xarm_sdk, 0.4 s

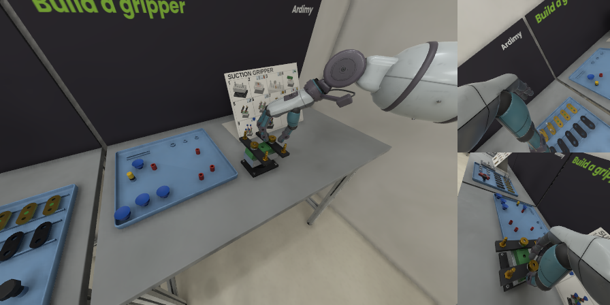R 621 -288 126, 4 3 -100, 50 87 5, 30, tips 21 33 153, 34 83 154, 9 83 155. L 506 547 357, 0 0 -100, -100 0 0, 119, tips 21 14 152, 30 -130 154, 6 -130 154. Base. Head -15 42. Camera 238 -22 442, 72 -19 -67, -26 -97 0
right.set_servo_cartesian([621.2, -288.5, 125.8, 177.1, 1.1, 150.1])
right.set_gripper_position(213)
right.move_thumb(20.9, 33.1, 153.3)
right.move_index(33.8, 83.2, 154.2)
right.move_middle(9.0, 83.2, 154.6)
left.set_servo_cartesian([505.5, 546.8, 357.0, -179.9, 0.0, -90.0])
left.set_gripper_position(850)
left.move_thumb(21.4, 13.5, 151.9)
left.move_index(29.9, -129.6, 153.6)
left.move_middle(5.7, -130.1, 154.5)
base.move(0.0, 0.0, 0.0)
head.move(-14.9, 41.7)

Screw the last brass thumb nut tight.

right.set_servo_cartesian([622.2, -287.7, 125.9, 177.0, 0.5, 165.7])
right.set_gripper_position(211)
right.move_thumb(21.0, 33.1, 153.4)
right.move_index(33.8, 82.5, 154.2)
right.move_middle(9.0, 82.8, 154.6)
left.set_servo_cartesian([505.5, 547.2, 356.9, -180.0, 0.0, -90.0])
base.move(0.1, 0.1, 0.0)
head.move(-14.8, 41.7)
